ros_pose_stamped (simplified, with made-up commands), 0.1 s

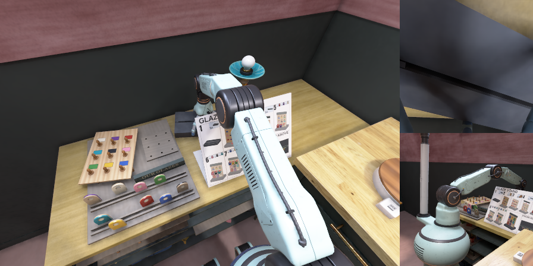R 650 -91 26, -1 -1 -100, 43 90 -1, 142, tips 0 -97 136, 87 48 135, -86 52 134. Base. Camera 46 180 697, 61 -25 -75, -38 -92 0
pose: {position: {x: 0.6502, y: -0.0913, z: 0.0256}, orientation: {x: -0.220, y: -0.975, z: 0.004, w: 0.003}}
gripper: {position: 0.1421}
thumb: {thumb_x: 0.0000, thumb_y: -0.0972, thumb_z: 0.1359}
index: {index_x: 0.0866, index_y: 0.0477, index_z: 0.1353}
middle: {middle_x: -0.0862, middle_y: 0.0519, middle_z: 0.1345}
base: {forward: 0.0000, left: 0.0000, turn_left: 0.000}

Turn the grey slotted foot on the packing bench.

pose: {position: {x: 0.6492, y: -0.0924, z: 0.0266}, orientation: {x: -0.255, y: -0.967, z: 0.001, w: 0.004}}
thumb: {thumb_x: 0.0000, thumb_y: -0.0719, thumb_z: 0.1459}
index: {index_x: 0.0461, index_y: 0.0341, index_z: 0.1492}
middle: {middle_x: -0.0527, middle_y: 0.0246, middle_z: 0.1495}
base: {forward: 0.0001, left: 0.0001, turn_left: 0.000}
